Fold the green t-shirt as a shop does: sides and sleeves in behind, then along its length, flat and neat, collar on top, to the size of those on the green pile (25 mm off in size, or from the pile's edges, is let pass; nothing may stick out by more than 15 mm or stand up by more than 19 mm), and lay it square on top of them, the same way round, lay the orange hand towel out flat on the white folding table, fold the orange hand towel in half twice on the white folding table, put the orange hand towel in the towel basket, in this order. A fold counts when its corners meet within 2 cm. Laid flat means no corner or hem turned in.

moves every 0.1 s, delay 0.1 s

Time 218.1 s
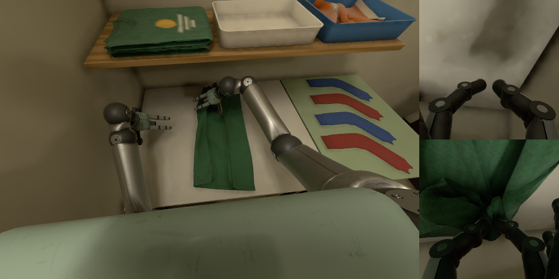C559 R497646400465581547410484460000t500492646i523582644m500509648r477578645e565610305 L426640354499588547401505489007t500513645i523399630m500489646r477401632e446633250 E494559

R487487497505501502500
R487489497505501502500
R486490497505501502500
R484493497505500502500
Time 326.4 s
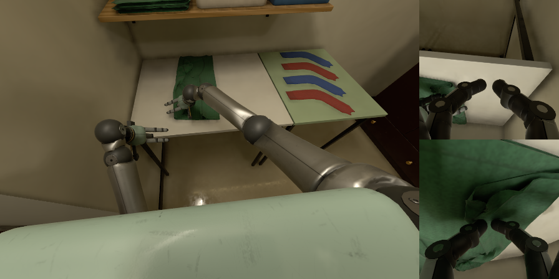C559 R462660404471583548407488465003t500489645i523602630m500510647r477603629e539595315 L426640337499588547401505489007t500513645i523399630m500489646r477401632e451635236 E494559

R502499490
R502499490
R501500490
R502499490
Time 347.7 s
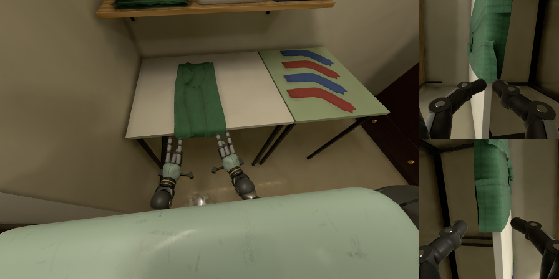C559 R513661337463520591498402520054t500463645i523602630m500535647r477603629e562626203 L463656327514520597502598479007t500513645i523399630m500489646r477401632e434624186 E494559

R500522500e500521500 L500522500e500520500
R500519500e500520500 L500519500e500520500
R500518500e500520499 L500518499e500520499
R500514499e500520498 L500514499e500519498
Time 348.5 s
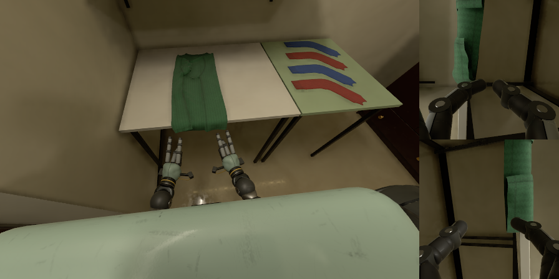C559 R513660337463520591498402520054t500463645i523602630m500535647r477603629e562625202 L463655327514520597502598479007t500513645i523399630m500489646r477401632e434622185 E494559

hold
R500496503504500500500m500501500 L502499504505500500500t500501500m500499500
R499492506509500501500 L504498510509500500500t500504500m500495500
R498492508511500501500 L505498513511500501500t500508500m500492500
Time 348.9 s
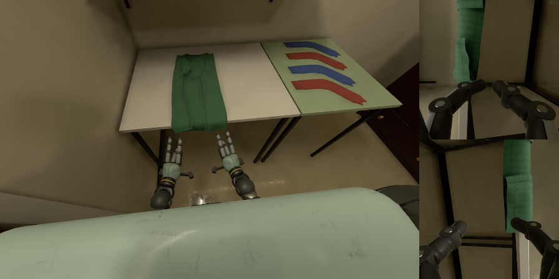C559 R513660338463518591498402518055t500463645i523602630m500535647r477603629e562625203 L463655328514518597502598482007t500513645i523399630m500489646r477401632e434623186 E494559

R498492509512500501500 L505498514512500501500t500511500m500489500
R498491511513500502500 L504499515513501501500t500512500m500488500
R497492512514500502500 L503498517514501502500t500513500m500488500
R497493514515500502500 L502498519515500502500t500513500m500488500
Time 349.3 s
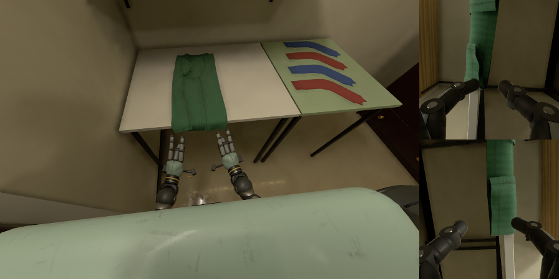C559 R512656341463500593500400500055t500463645i523602630m500536647r477603629e562627207 L465654334514500599501600500026t500522645i523399630m500479646r477401632e435627193 E494559

R498494516514500501500 L501498520515500501500t500512500m500489500
R498496517511500501500 L499499519511500501500
R498497517508500501500 L498499519508500501500
R498497516505500501500 L498498518505500501500
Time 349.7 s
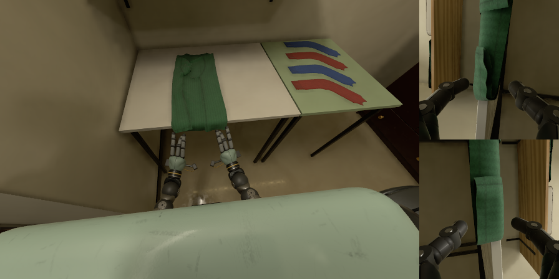C559 R511653349463480591502402479055t500463645i523602630m500536647r477603629e561632219 L465653343515479597498598521053t500536645i523399630m500466646r477401632e436632207 E494559

R498497516503500500500 L498497517503500500500
R498498516502500500500 L498497516502500500500
R498498515 L498498514
R499499509 L499499508
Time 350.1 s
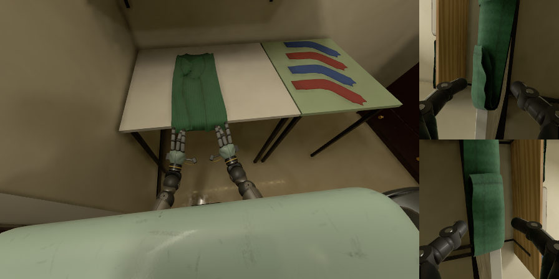C559 R510652356463475590503403475055t500463645i523602630m500536647r477603629e560634226 L465652351515475596498597526055t500537645i523399630m500465646r477401632e437634214 E494559

hold
R500499499
hold
hold
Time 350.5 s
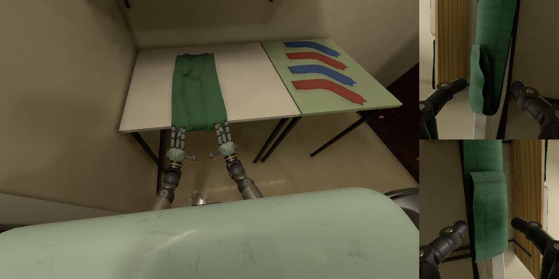C559 R510652358463475590503403475055t500463645i523602630m500536647r477603629e560634227 L464652352515475596498597526055t500537645i523399630m500465646r477401632e437634214 E494559

hold
R500498502 L499499502
R500497504501500501500 L499498505
R500496503 L499496504
R500494501 L499495502500499501500
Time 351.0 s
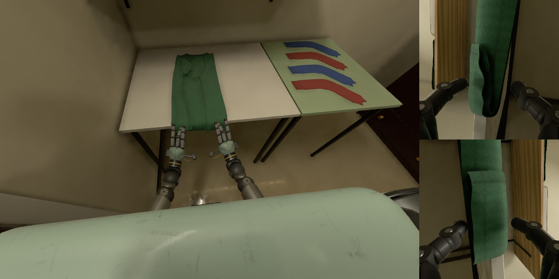C559 R510651359463475589504403474055t500463645i523602630m500536647r477603629e560634228 L464652354515475596498597526055t500537645i523399630m500465646r477401632e437634215 E494559

R500492499 L500493500
R500492498 L501491498
R500492498 L500491498
R500492498 L500492498
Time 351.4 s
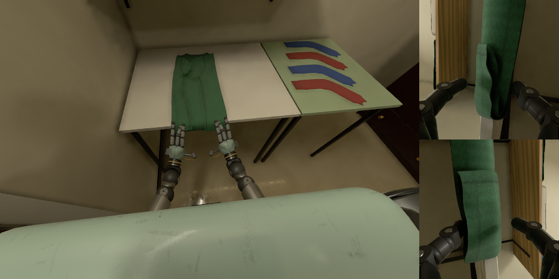C559 R510648359463475589504403474055t500463645i523602630m500536647r477603629e560634227 L464648354514475596496597526055t500537645i523399630m500465646r477401632e437634214 E494559

R500493498 L500493498
R501494498 L500494497
R501496498
hold
